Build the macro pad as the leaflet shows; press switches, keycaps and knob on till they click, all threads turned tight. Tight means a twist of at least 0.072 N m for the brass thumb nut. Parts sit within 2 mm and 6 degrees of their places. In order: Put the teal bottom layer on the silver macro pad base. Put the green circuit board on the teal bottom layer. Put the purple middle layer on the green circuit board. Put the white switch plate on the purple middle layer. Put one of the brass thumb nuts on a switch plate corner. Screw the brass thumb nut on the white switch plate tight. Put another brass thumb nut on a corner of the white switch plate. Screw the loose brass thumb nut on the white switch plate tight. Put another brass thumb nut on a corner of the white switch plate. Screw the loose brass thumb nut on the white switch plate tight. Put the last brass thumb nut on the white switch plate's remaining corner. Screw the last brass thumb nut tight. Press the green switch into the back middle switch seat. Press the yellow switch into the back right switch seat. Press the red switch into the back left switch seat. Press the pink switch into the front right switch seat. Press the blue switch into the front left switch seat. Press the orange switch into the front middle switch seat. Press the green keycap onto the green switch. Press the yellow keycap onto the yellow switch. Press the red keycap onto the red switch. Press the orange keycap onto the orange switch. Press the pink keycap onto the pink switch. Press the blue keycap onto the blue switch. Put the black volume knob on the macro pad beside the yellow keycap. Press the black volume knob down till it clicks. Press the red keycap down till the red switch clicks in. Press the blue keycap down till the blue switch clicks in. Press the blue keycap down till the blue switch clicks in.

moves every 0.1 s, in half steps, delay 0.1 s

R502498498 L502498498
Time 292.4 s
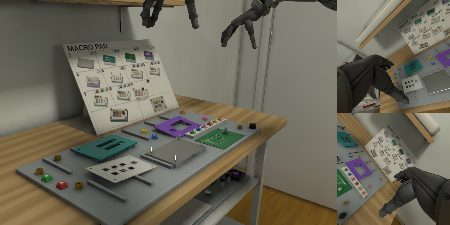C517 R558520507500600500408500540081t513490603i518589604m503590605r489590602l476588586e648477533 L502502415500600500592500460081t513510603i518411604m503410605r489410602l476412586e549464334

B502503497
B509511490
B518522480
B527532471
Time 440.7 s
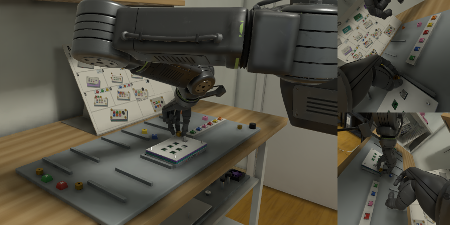C517 R527553481500600500415500447010t515523590i514556591m506536562r492534555l482533550e614492515 L510576454500600500545500411012t519473604i518446605m500451605r492467553l482466548e473506379

Lt494491498i499509498m503504499
Lm502502499
Lm502502499
Lt496491497i501507498
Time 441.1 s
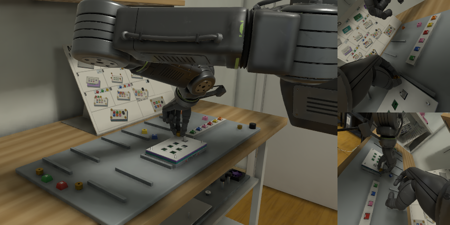C517 R527553481500600500415500448010t515523590i514556591m506536562r492534555l482533550e614492515 L510576454500600500545500411008t516471605i517450605m503453606r492467553l482466548e473506379

Lt495490497i502508498m503502498
Lm503502498
Lt495489497i501509498m503502498
Lt496488497
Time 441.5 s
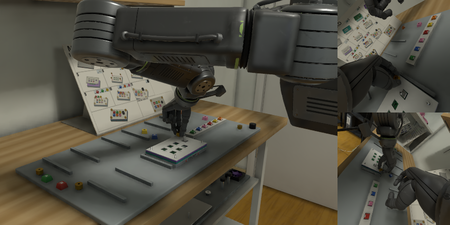C517 R527553481500600500415500447010t515523590i514556591m506536562r492534555l482533550e614492515 L510576454500600500545500411009t513472605i520452605m507450606r492467553l482466548e473506379

Li499508498
Lt498499500i502501500m501499500
Lt498503499i504499500m500496499
Lt498504499i504498500m500495499
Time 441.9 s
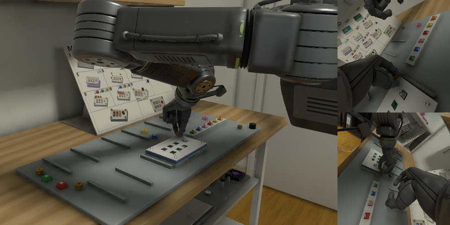C517 R527553481500600500415500448010t515523590i514556591m506536562r492534555l482533550e614492515 L510576454500600500545500411009t508472605i522455605m510448606r492467553l482466548e473506379

Lt501503500i503497500m497497500
Lt505503500i499494500m494500500
Lt510501500i495492500m491504500
Lt511499500i493493500m493506500
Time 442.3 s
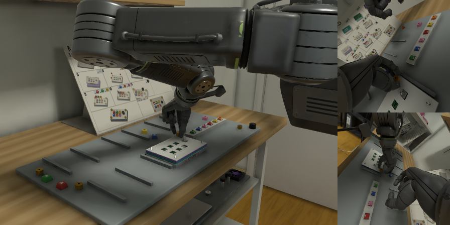C517 R527553481500600500415500447010t515523590i514556591m506536562r492534555l482533550e614492515 L510576454500600500545500411016t511476605i525450605m505445606r492467553l482466548e473506379

Lt507496500i494497500m496506500
Lt501492499i496504499m501506499
Lt497488498i497508499m503507499
Lt496488497i498509498m504507498
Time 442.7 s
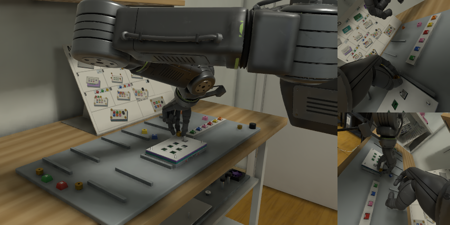C517 R527553481500600500415500447010t515523590i514556591m506536562r492534555l482533550e614492515 L510576454500600500545500411010t518472604i517448605m501452605r492467553l482466548e473506379

Lt495492498i499508498m503503499
Lt495492498i501508498
Lt494492497m502502498
Lt494491497i502508498
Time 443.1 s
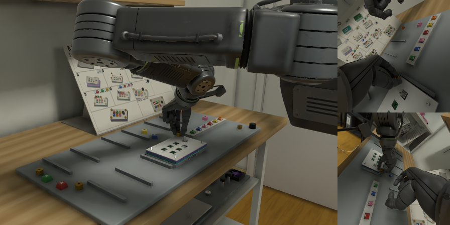C517 R527553481500600500415500448010t515523590i514556591m506536562r492534555l482533550e614492515 L510576454500600500545500411008t517471605i517450605m504452606r492467553l482466548e473506379

Lt495490496m502502498
Li501508498m503503498
Lt497488497i501508498
Lt497488497
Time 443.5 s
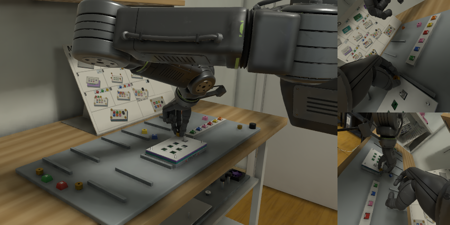C517 R527553481500600500415500448010t515523590i514556591m506536562r492534555l482533550e614492515 L510576454500600500545500411009t512472604i520453605m508449606r492467553l482466548e473506379

Li499507498m500504498
Lt497501500i503500500m501497500
Lt497504500i505498501m500495500
Lt499504500i504497501m499496500
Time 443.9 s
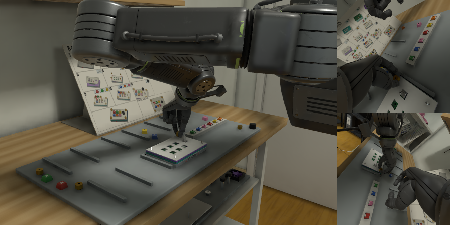C517 R527553481500600500415500447010t515523590i514556591m506536562r492534555l482533550e614492515 L510576454500600500545500411009t508472605i523455605m510447606r492467553l482466548e473506379

Lt503504500i501495500m495499500
Lt509502500i496493500m492503500
Lt511500500i493492500m491506500
Lt509497500i493495500m494506500
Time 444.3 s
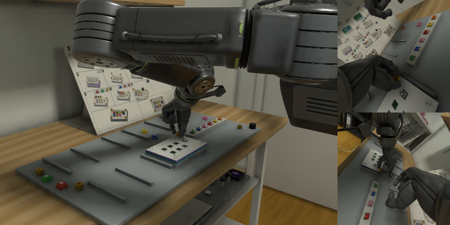C517 R527553481500600500415500447010t515523590i514556591m506536562r492534555l482533550e614492515 L510576454500600500545500411017t513476605i523449605m503446606r492467553l482466548e473506379

Lt503494499i495501499m499506499
Lt499490498i497507498m503507498
Lt497488497i498509498m504507498
Lt495491498i499508498m503504499
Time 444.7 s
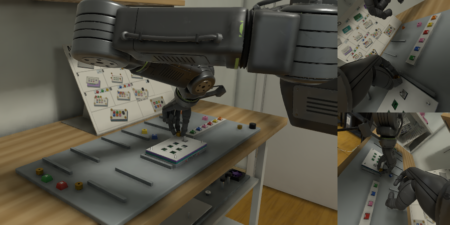C517 R527553481500600500415500447010t515523590i514556591m506536562r492534555l482533550e614492515 L510576454500600500545500411008t518471604i517449604m502453605r492467553l482466548e473506379

Lt495492498m502502500
Li501507499m502502499
Lt495491497i502507498m502502498
Lt495490497m502502498
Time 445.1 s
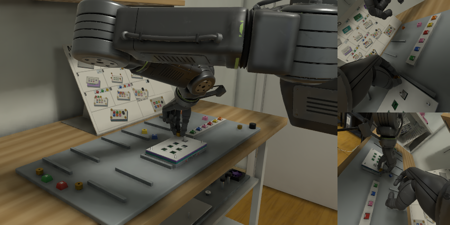C517 R527553481500600500415500448010t515523590i514556591m506536562r492534555l482533550e614492515 L510576454500600500545500411008t516471605i517450605m504452606r492467553l482466548e473506379

Lt495490497i502508498m503503498
Lt496489497
Lt496488497i501508499m502504498
Li499507498
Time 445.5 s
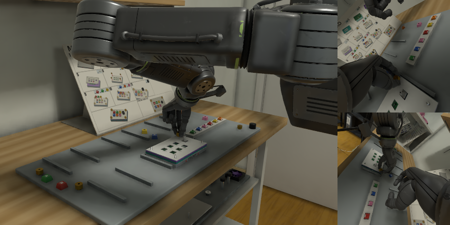C517 R527553481500600500415500448010t515523590i514556591m506536562r492534555l482533550e614492515 L510576454500600500545500411008t511472605i521453605m508449606r492467553l482466548e473506379

Lt498500500i502501500m501498500
Lt498503499i504498500m500496499
Lt499504499i504497500m499495499
Lt502504500i503496500m497497500
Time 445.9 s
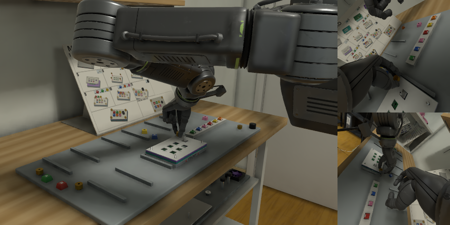C517 R527553481500600500415500447010t515523590i514556591m506536562r492534555l482533550e614492515 L510576454500600500545500411011t508473605i524454605m509446605r492467553l482466548e473506379

Lt507503500i498494500m494501500
Lt510501500i494493500m491505500
Lt510499500i493494500m493506500
Lt505496500i494498500m497506500
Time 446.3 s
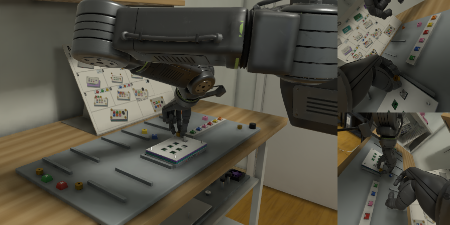C517 R527553481500600500415500447010t515523590i514556591m506536562r492534555l482533550e614492515 L510576454500600500545500411017t515476605i522447605m501447605r492467553l482466548e473506379

Lt500491499i496504499m501506499
Lt497487497i498509498m504507498
Lt495490498i499509498m504505499
Lt495492498
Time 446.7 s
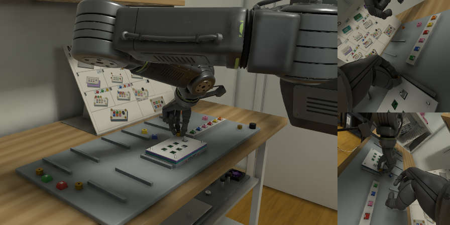C517 R527553481500600500415500447010t515523590i514556591m506536562r492534555l482533550e614492515 L510576454500600500545500411007t517471604i517449604m502453605r492467553l482466548e473506379

Li500507498m502502499
Lt496491497i501507498
Lt496490497i502507499m502502499
Lt496490496i502508498m502502498
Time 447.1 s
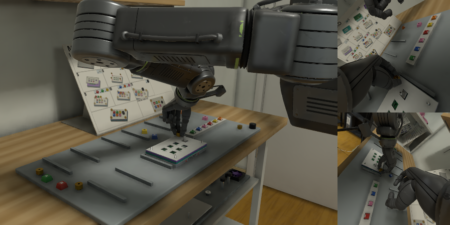C517 R527553481500600500415500448010t515523590i514556591m506536562r492534555l482533550e614492515 L510576454500600500545500411008t515472605i518451605m504452606r492467553l482466548e473506379

Lt496489496i501508498m503502498
Li500508498
Lt498488497i500508498
Lt497499500i502502500m502499500
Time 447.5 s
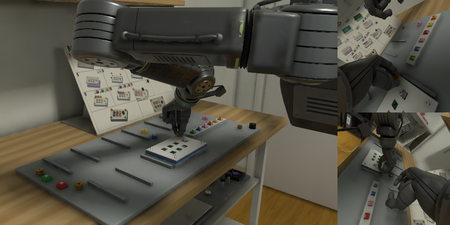C517 R527553481500600500415500447010t515523590i514556591m506536562r492534555l482533550e614492515 L510576454500600500545500411008t510472604i521454605m508449606r492467553l482466548e473506379

Lt498502500i504500500m501496500
Lt498504500i504497501m500495500
Lt500503500i503497500m498496500
Lt504503500i499494500m495499500
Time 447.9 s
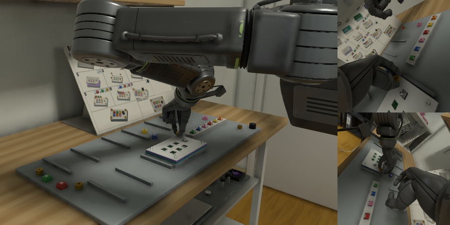C517 R527553481500600500415500447010t515523590i514556591m506536562r492534555l482533550e614492515 L510576454500600500545500411013t508475605i526453605m509445606r492467553l482466548e473506379

Lt509501500i495493500m492503500
Lt511499500i493493500m492506500
Lt508497500i494497500m495506500
Lt502493499i496502499m500506499
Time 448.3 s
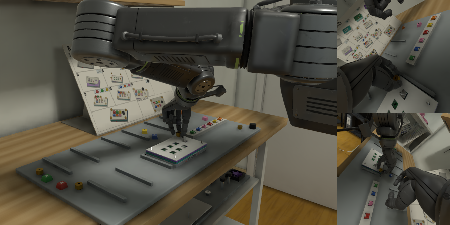C517 R527553481500600500415500447010t515523590i514556591m506536562r492534555l482533550e614492515 L510576454500600500545500411016t517476605i520446605m500448606r492467553l482466548e473506379

Lt498489498i497507499m503507499
Lt497488497i498509498m504507498
Lt495492498i499508498m503503499
Lt495492498
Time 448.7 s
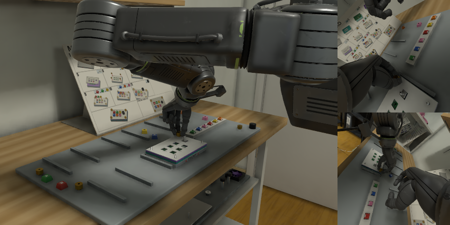C517 R527553481500600500415500448010t515523590i514556591m506536562r492534555l482533550e614492515 L510576454500600500545500411007t517471605i517450605m503453606r492467553l482466548e473506379

Li501507498
Lt495491497m502502498
Lt495490496i502508498m503502498
Lm503502498
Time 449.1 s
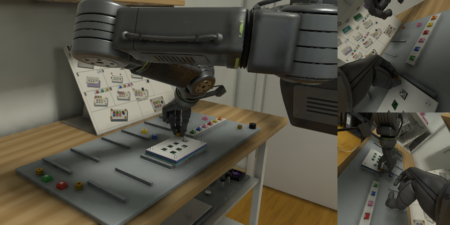C517 R527553481500600500415500447010t515523590i514556591m506536562r492534555l482533550e614492515 L510576454500600500545500411008t515472605i518451605m505451606r492467553l482466548e473506379

Lt496489496i501508498m503503498
Lt497488497i500508499
hold
Lt498500500i503501500m501498500
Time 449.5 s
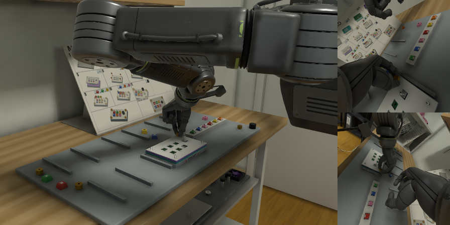C517 R527553481500600500415500447010t515523590i514556591m506536562r492534555l482533550e614492515 L510576454500600500545500411008t509472605i522454605m509449606r492467553l482466548e473506379

Lt498503500i504498500m500495500
Lt499504500i504497500m499495500
Lt502503500i501495500m496497500
Lt507502500i497493500m493502500
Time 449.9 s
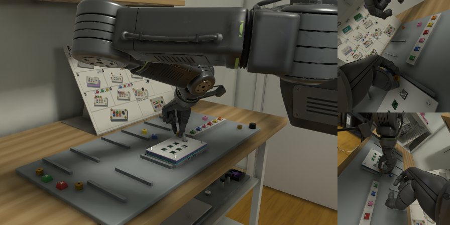C517 R527553481500600500415500447010t515523590i514556591m506536562r492534555l482533550e614492515 L510576454500600500545500411014t508475605i526453605m509444606r492467553l482466548e473506379

Lt511500500i494492500m491505500
Lt509498500i493495500m494506500
Lt505495499i495500499m498506499
Lt500491498i496506499m502507499
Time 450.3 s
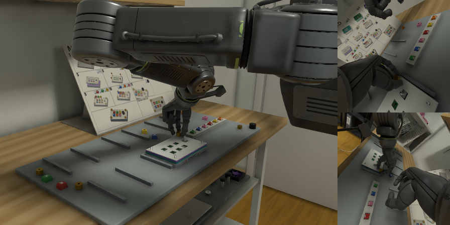C517 R527553481500600500415500447010t515523590i514556591m506536562r492534555l482533550e614492515 L510576454500600500545500411015t518475605i519445605m500449606r492467553l482466548e473506379

Lt497488497i498509498m504507498
Lt494491498i499509498m503504499
hold
Li501507498m502502499
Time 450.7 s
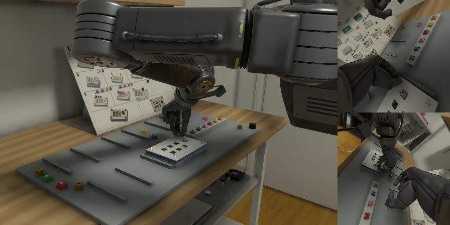C517 R527553481500600500415500448010t515523590i514556591m506536562r492534555l482533550e614492515 L510576454500600500545500411007t517471604i517450605m503453605r492467553l482466548e473506379

Lt495491497
Lt495490497i502507499m503502499
Li501508499
Lt495489497i501508498m503502498
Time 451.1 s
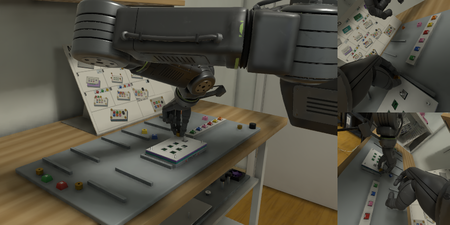C517 R527553481500600500415500447010t515523590i514556591m506536562r492534555l482533550e614492515 L510576454500600500545500411008t514472605i519451605m506451606r492467553l482466548e473506379

Li500508498
Lt497488497i500508498
Lt497499500i502502500m501498500
Lt497502500i504499500m501496500
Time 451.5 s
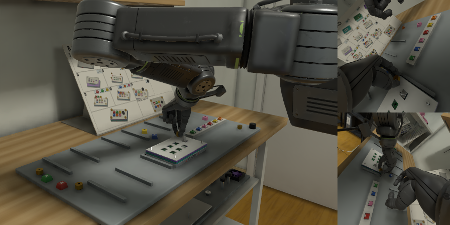C517 R527553481500600500415500447010t515523590i514556591m506536562r492534555l482533550e614492515 L510576454500600500545500411008t510472605i522455605m509449606r492467553l482466548e473506379

Lt497504499i504498500m500495500
Lt501503499i503496500m498496500
Lt506503500i499494500m494500500
Lt510501500i494493500m491504500
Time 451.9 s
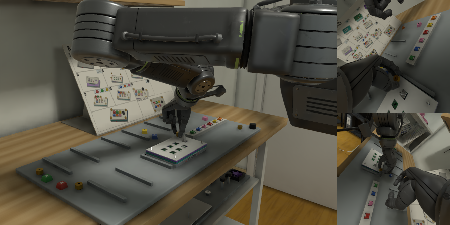C517 R527553481500600500415500447010t515523590i514556591m506536562r492534555l482533550e614492515 L510576454500600500545500411015t508475604i526452605m508444606r492467553l482466548e473506379

Lt511499500i492493500m492506500
Lt506496500i494497500m496506500
Lt501492499i496503499m501506499
Lt497489498i497509498m504507498
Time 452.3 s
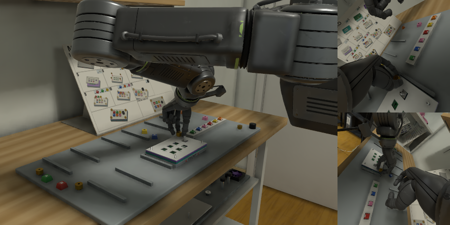C517 R527553481500600500415500447010t515523590i514556591m506536562r492534555l482533550e614492515 L510576454500600500545500411014t519474605i518445605m500450606r492467553l482466548e473506379

Lt497489497i498509498m504507498
Lt495492498i500507498m502503499
Li501507498m502502499
Lt495491498
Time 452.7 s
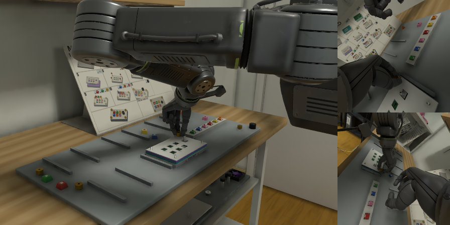C517 R527553481500600500415500448010t515523590i514556591m506536562r492534555l482533550e614492515 L510576454500600500545500411007t517471605i517450604m503453606r492467553l482466548e473506379

Lt495491497i501507498m502502498
Li501508498m503502498
Lt495489496i502508498
Li501509498m503503498
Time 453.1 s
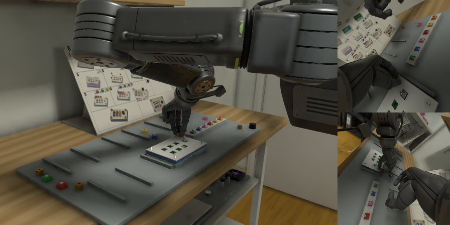C517 R527553481500600500415500447010t515523590i514556591m506536562r492534555l482533550e614492515 L510576454500600500545500411008t514472605i519451605m506451606r492467553l482466548e473506379

Lt496488497
Lm501503499
Lt496501500i503500500m501497500
Lt496504499i504498500m500494500
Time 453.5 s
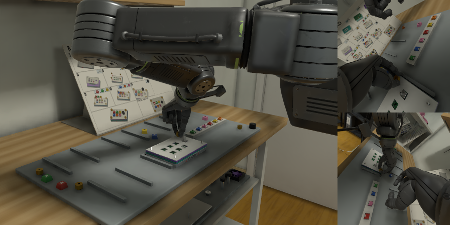C517 R527553481500600500415500447010t515523590i514556591m506536562r492534555l482533550e614492515 L510576454500600500545500411008t510472605i522454605m509449606r492467553l482466548e473506379

Lt498504499i504498500m499495500
Lt503503499i501495500m495498500
Lt508502500i496493500m492503500
Lt511500500i493493500m491506500
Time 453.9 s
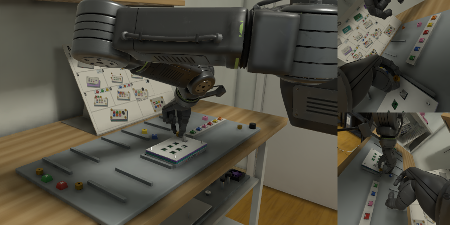C517 R527553481500600500415500448010t515523590i514556591m506536562r492534555l482533550e614492515 L510576454500600500545500411016t510476604i525451605m507444606r492467553l482466548e473506379

Lt508498500i493496500m495506500
Lt503494500i495501500m499506500
Lt499489498i497507499m503507498
Lt497487498i498509499m504507498
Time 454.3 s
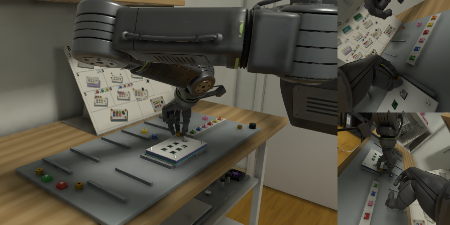C517 R527553481500600500415500447010t515523590i514556591m506536562r492534555l482533550e614492515 L510576454500600500545500411012t518473604i517447605m500451606r492467553l482466548e473506379

Lt495491498i499508498m503504499
Li500507498m502502499
Lt495492497i501507498
Lt495491497i502507498m502502498
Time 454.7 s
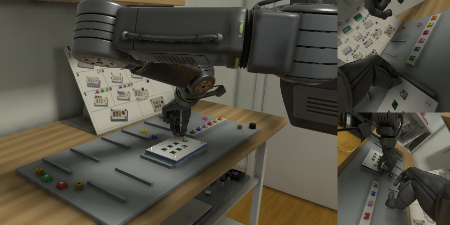C517 R527553481500600500415500448010t515523590i514556591m506536562r492534555l482533550e614492515 L510576454500600500545500411008t517471605i516450605m504452606r492467553l482466548e473506379

Lt494491497i502508498m503502498
Lt494490497i502508498
Li501509498m503503498
Lt494489497
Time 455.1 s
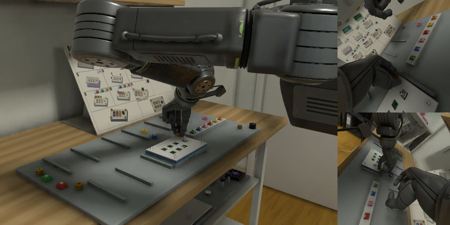C517 R527553481500600500415500447010t515523590i514556591m506536562r492534555l482533550e614492515 L510576454500600500545500411008t515472605i520452605m507450606r492467553l482466548e473506379

Li499508498
Lt494500500i502502500m501498500
Lt494503499i504500500m500495500
Lt494504499i504499500m500495500
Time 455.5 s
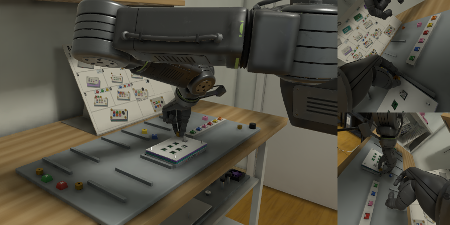C517 R527553481500600500415500448010t515523590i514556591m506536562r492534555l482533550e614492515 L510576454500600500545500411009t512473605i523454605m509448606r492467553l482466548e473506379

Lt499503499i502496500m497497500
Lt506502500i498494500m493501500
Lt510500500i494492500m491504500
Lt510499500i493493500m493506500
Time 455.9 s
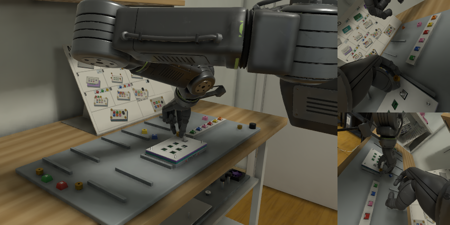C517 R526553481500600500415500447010t515523590i514556591m506536562r492534555l482533550e614492515 L510576454500600500545500411016t511476605i524450605m505445606r492467553l482466548e473506379

Lt506496500i495498500m497506500
Lt501491499i496505499m501507499
Lt497488498i498509498m504507498
Lt494490498i499510498
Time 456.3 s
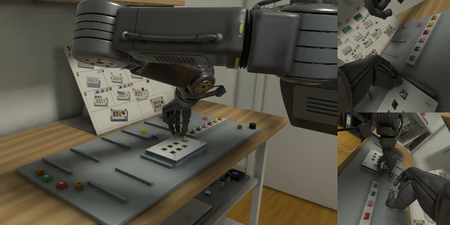C517 R527553481500600500415500447010t515523590i514556591m506536562r492534555l482533550e614492515 L510576454500600500545500411009t518472604i517448605m501453605r492467553l482466548e473506379

Lm503502499
hold
Lt496491497i501507498m502502499
Lt495490497i501508498m502501499
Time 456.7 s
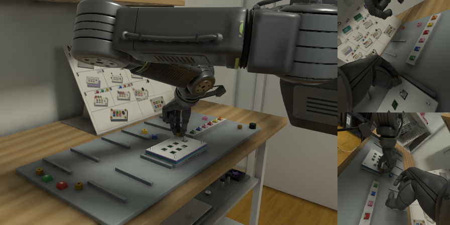C517 R527553481500600500415500448010t515523590i514556591m506536562r492534555l482533550e614492515 L510576454500600500545500411008t516472605i517450605m504453606r492467553l482466548e473506379

Li502508498m503501499
Lt494489496i501509498m503502498
hold
Li499509497m501502498
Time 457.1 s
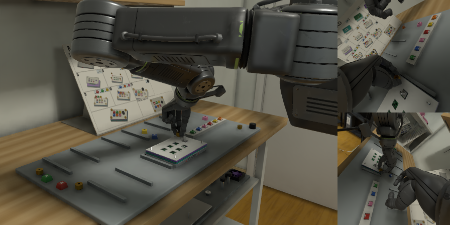C517 R526553480500600500415500447010t515523590i514556591m506536562r492534555l482533550e614492515 L509576454500600500545500411008t514472605i521452606m507451606r492467553l482466548e473506379

Lt494499499i501503499m502497500
Lt494502499i504501499m502495500
Lt494503500i504500500m501493501
Lt499503500i503498500m498496500
